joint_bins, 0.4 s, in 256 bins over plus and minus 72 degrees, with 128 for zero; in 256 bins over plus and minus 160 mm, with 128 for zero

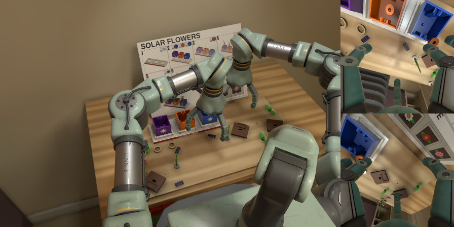R joints 107 39 -107 83 -108 104 -91, 565 -262 101, 0 0 -100, 18 -98 0, 123, tips 0 -69 147, 60 34 147, -60 35 147. L joints 98 -6 -88 74 -120 117 1, 470 -117 104, -3 3 -100, 76 -65 -4, 123, tips 0 70 147, 60 -34 147, -60 -34 147. Torso joints 328. Base. Camera -115 177 847, 66 -18 -73, -29 -96 -3

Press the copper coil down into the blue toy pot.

125 129 128 129 127 125 130 221 128 128 128 128 128 128 128 128 128 125 128 127 129 127 126 130 221 128 128 128 128 128 128 128 128 128 128 128 128 128
